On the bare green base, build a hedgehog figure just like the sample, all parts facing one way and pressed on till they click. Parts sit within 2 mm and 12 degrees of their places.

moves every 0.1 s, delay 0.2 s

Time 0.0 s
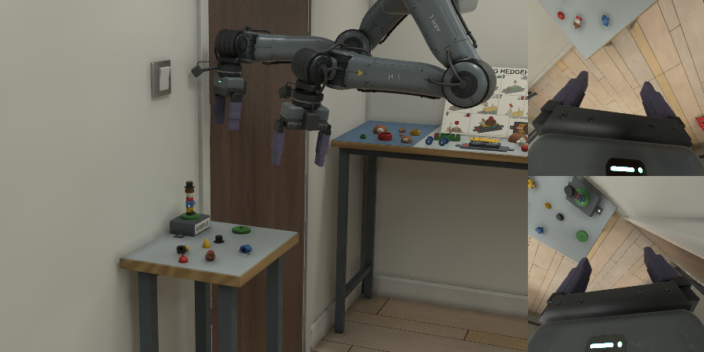C514 R474603796493600497459500591094e558552807 L517607697487599506593510535094e603558674

hold
R500502500 L500502500e500502500
R500508500e500508500 L500508500e500508500
R500515500e500515500 L500515500e500516500
R500522500e500520501 L500521500e501520503
R500526500e500521504 L500526500e502523510
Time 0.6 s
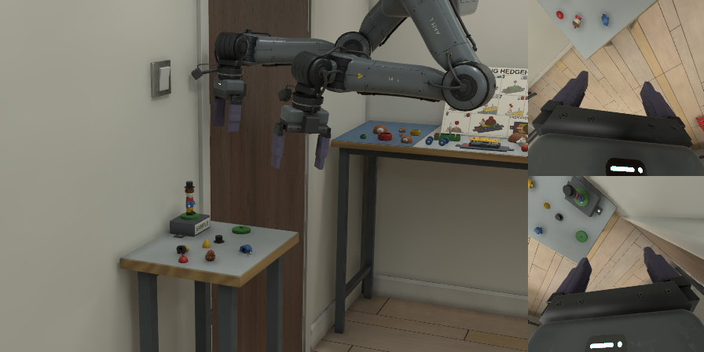C514 R474607796493600497459500591094e558555807 L517610697487599506593510535094e604562675

R500525500e500521504 L500526500e501522509
R500521501e500520501 L500522500e500520502
R500518500e500520499 L500519499e500519497
R500519500e500520499 L500519499e500519498
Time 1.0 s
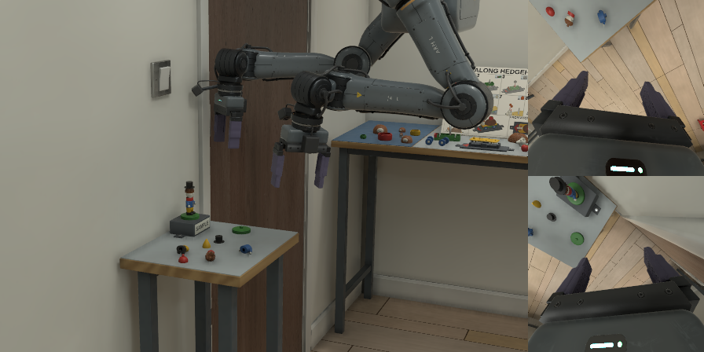C514 R474617796493600497459500591094e558565808 L517621698487599506593510535094e604572678

R500520500e500520500 L500519500e500520499
R500520500e500520500 L500520501e500520499
R500519500e500520499 L500519500e500520498
R500515500e500520496 L500516499e499518491
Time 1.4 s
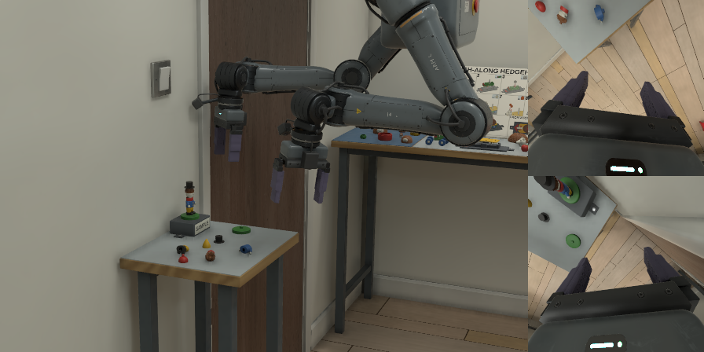C514 R474625796493600497459500591094e558571808 L517629697487599506593510535094e604578677

R500509500e500515495 L500509500e498513488
L500502500
hold
hold
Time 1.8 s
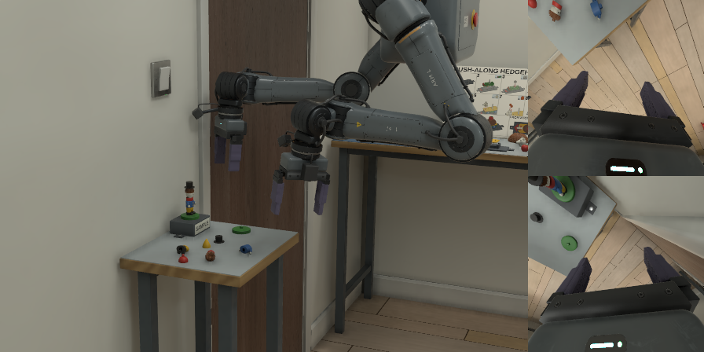C514 R474630796493600497459500591094e558580806 L517634697487599506593510535094e603586673

hold
hold
L493501502497504501460
L485503506493509501460
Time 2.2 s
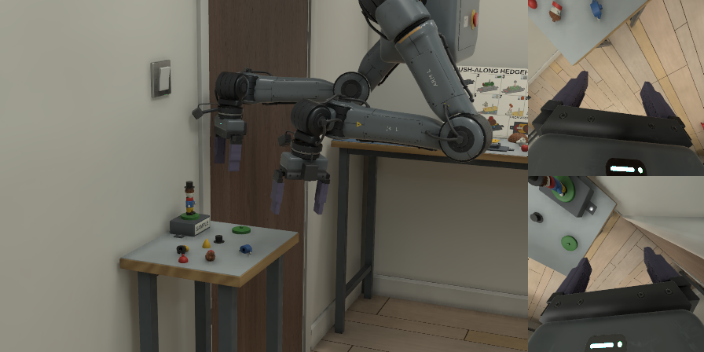C514 R474630796493600497459500591094e558580807 L517634697487599506593510535094e603586674

L474505509491513501460
L465506512489515500500
L455508517488515500460
L448510518488516500471
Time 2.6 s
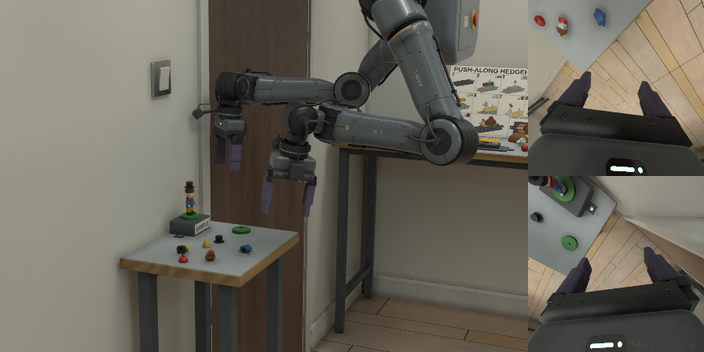C514 R474631796493600497459500591094e558580807 L507636701486599495598514516070e584587657

L445511520489516499500
L445511520489515498500
L445512519488515497500
L446513519489515497500
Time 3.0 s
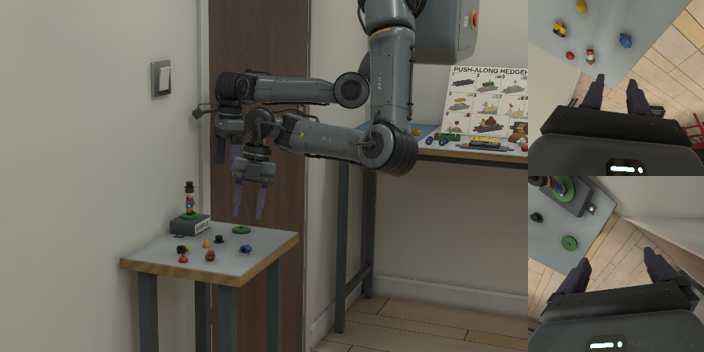C514 R474630796493600497459500591094e558580807 L486641708485597481599514493041e561590658

L449514518490514497500
L455515515490513497500
L463516511492511497500
L472517507494508498500
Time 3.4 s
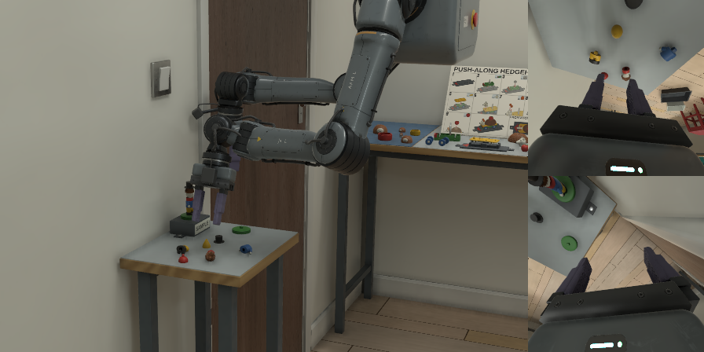C514 R474630796493600497459500591094e558580807 L462647716484593467595506470041e539592673

L484517503497505499500
L493515500
L498509498
L500503499500500500500
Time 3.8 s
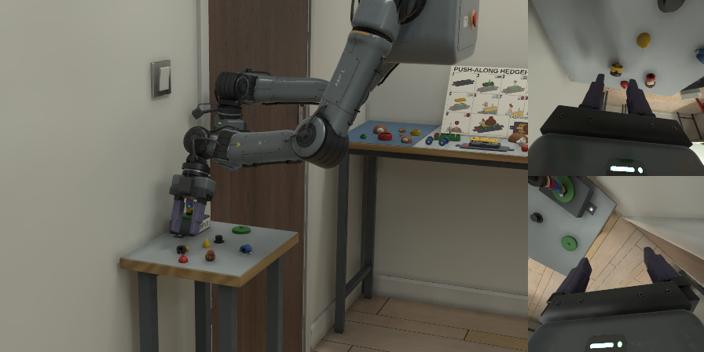C514 R474630796493600497459500591094e558580807 L452655719483591461592500460041e529591684

hold
hold
hold
hold
hold
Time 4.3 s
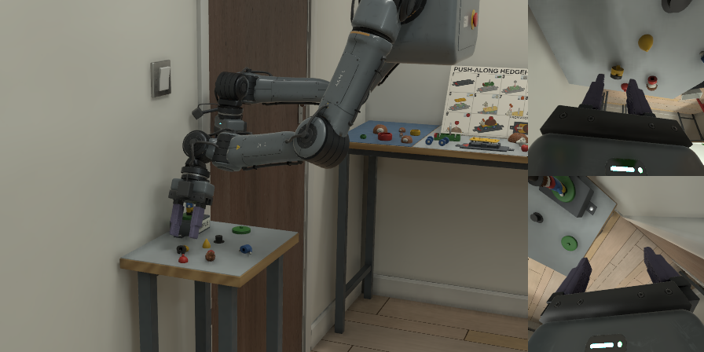C514 R474631796493600497459500591094e558580807 L452655718483591461591500460041e529591684

L499507499
L499515497
R500500500 L499517496
L499515496500500501475
L499509498
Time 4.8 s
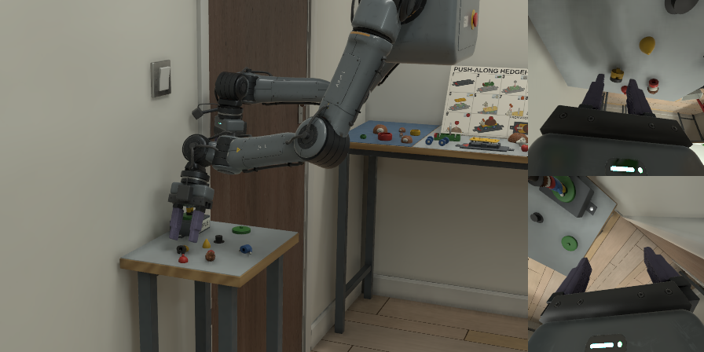C514 R474630796493600497459500591094e558580807 L451660718483591461592500460041e530592686

L500504499
L499501500
hold
hold
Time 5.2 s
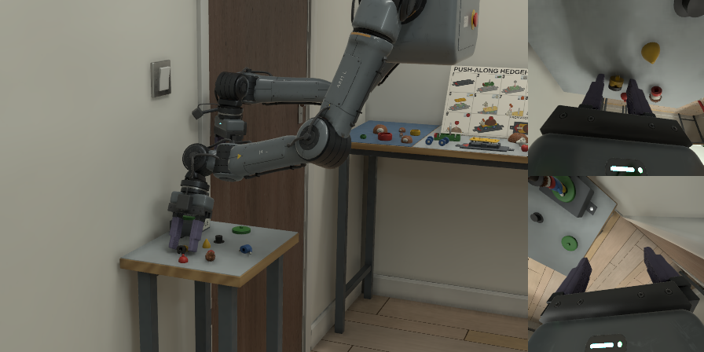C514 R474630796493600497459500591094e558580807 L451663717482591461592501460039e530592687

hold
hold
hold
L500496500501505499490
L500493500502512498500
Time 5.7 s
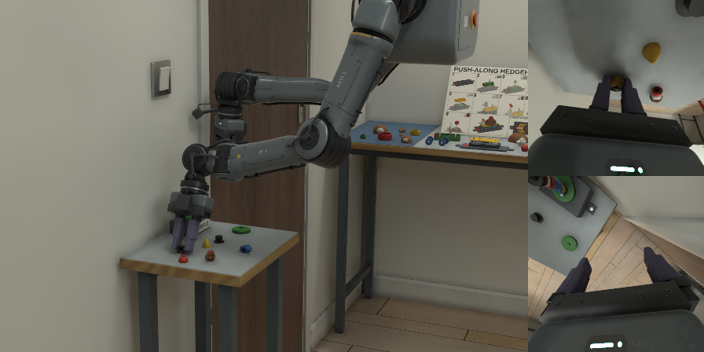C514 R474630796493600497459500591094e558580807 L451663717483591461592500460023e530592687

L500494499502520498500
L499496500503528498500
L499497501503536498500
L499497501502541499500
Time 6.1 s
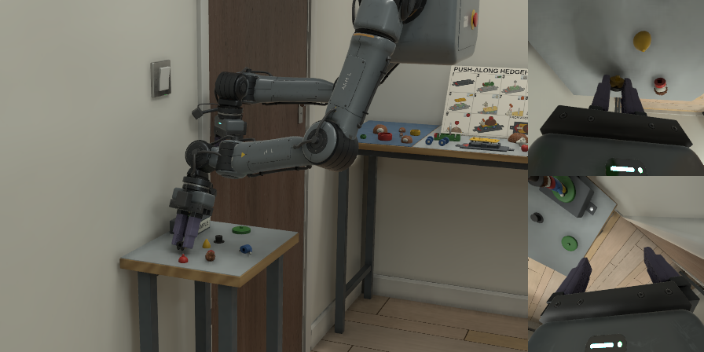C514 R474630796493600497459500591094e558580807 L450660717475592471576500434023e537594682

L499498501501540501500
L499499501501537503500
L499500502500532504500e514499487
L500501501499525504500
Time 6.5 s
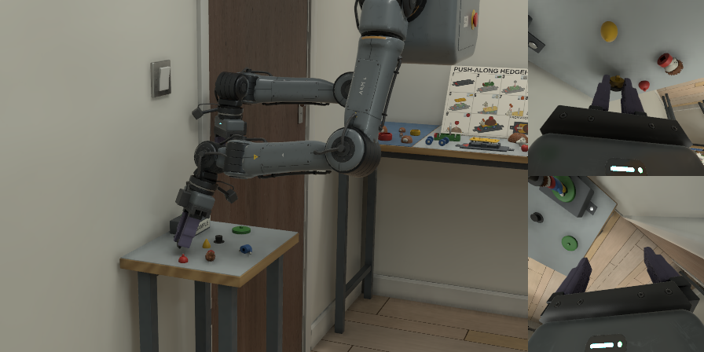C514 R474630796493600497459500591094e558580807 L450660717464593489531501405023e545596678

L499502500499517503500
L500504500500511502500
L500507501500506501500
L500508500
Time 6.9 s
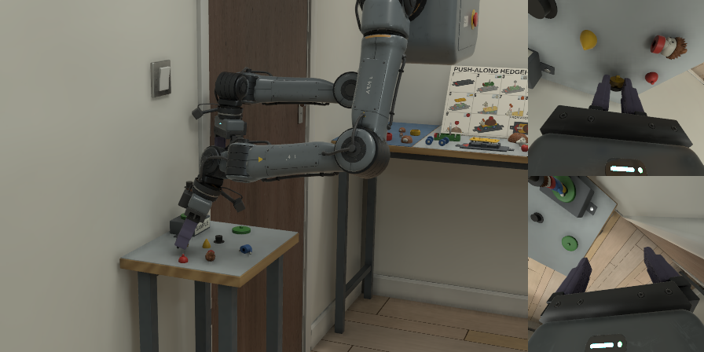C514 R473630796493600497459500591094e558580807 L450660718457590502495500400023e550595672

L499505500
L500503500500499500515
hold
hold
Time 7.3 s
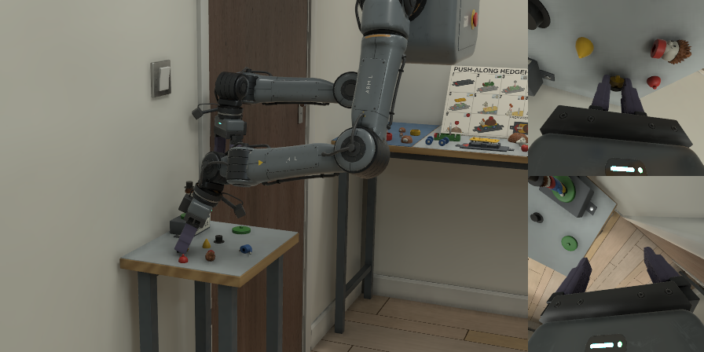C514 R474630796493600497459500591094e558580807 L450663718457590503494500400023e549594672

hold
hold
hold
L503491500499502500500
L506482500497506501500
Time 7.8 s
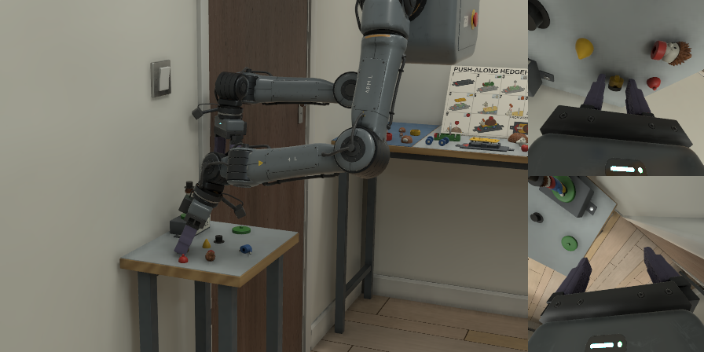C514 R474630796493600497459500591094e558580807 L450663718457590503494500400038e549594672

L506481499492516504500
L505485499486527506500
L504488499481535507500
L504491500479539508500
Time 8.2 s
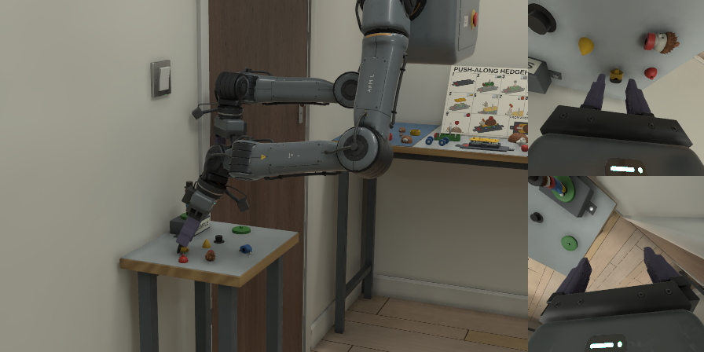C514 R474631796493600497459500591094e558580807 L452656718454589502477491403038e549591663

L503494501477541508500
L503497501475540508500
L503498500474539509500
L503499500473538509500
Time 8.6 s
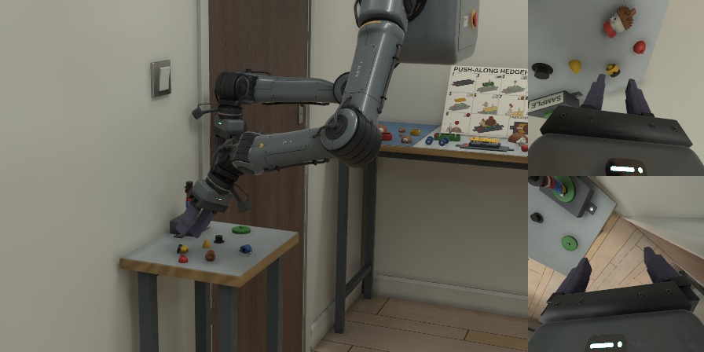C514 R474630796493600497459500591094e558580807 L454653718446584503435461434038e540581650

L503500500471537509500
L503500500470537509500
L503501500469536509500
L502502500468535509500
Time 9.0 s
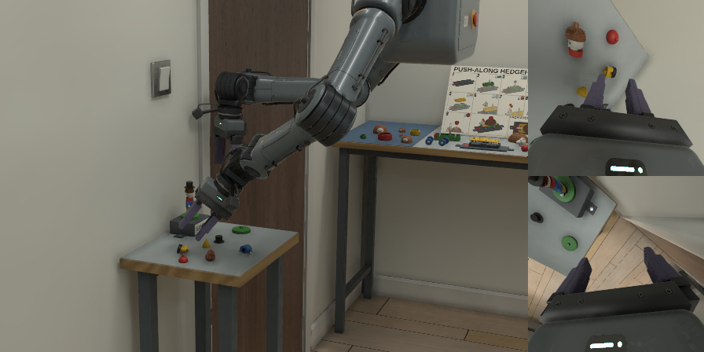C514 R474630796493600497459500591094e558580807 L455652718435576504424435510038e524567643

L502503500467534509500
L502503500467533509500
L502503501467530509500
L501503501468527509500
